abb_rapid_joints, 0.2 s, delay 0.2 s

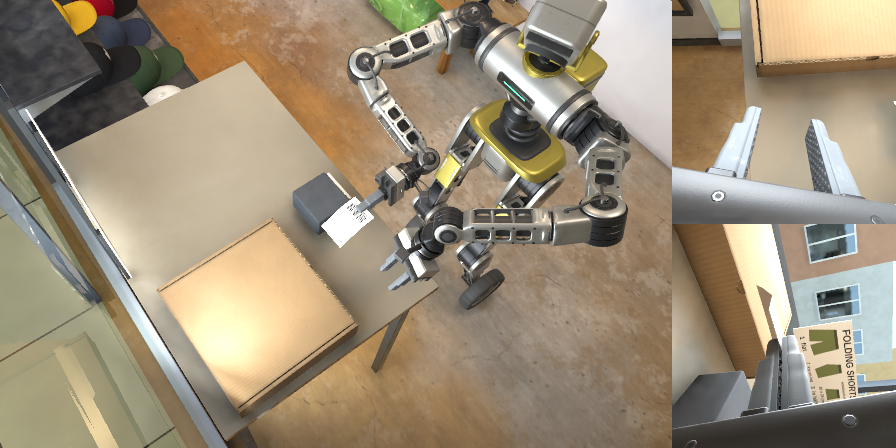R joints 80 19 -112 109 -9 -91 -160, 531 -30 162, 99 2 -16, 16 0 99, 0. L joints 114 33 -122 86 -86 49 37, 604 166 204, 48 -13 -87, -27 -96 0, 39. Torso joints 455. Base. Camera 1057 471 1403, -32 -36 -88, -81 59 5
T_ROB_R: MoveAbsJ [79.6,19.3,-111.7,109.2,-8.9,-90.5,-159.7], vmax, fine, tool0;
T_ROB_R: g_MoveTo 0.4;
T_ROB_L: MoveAbsJ [114.5,33.4,-122.4,85.8,-85.8,49.2,36.9], vmax, fine, tool0;
T_ROB_L: g_MoveTo 38.9;
Set_torso [454.5];
Set_base [0.0,0.0,0.0];

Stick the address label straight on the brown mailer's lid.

T_ROB_R: MoveAbsJ [78.3,14.0,-111.0,103.1,-8.6,-90.1,-159.9], vmax, fine, tool0;
T_ROB_R: g_MoveTo 4.1;
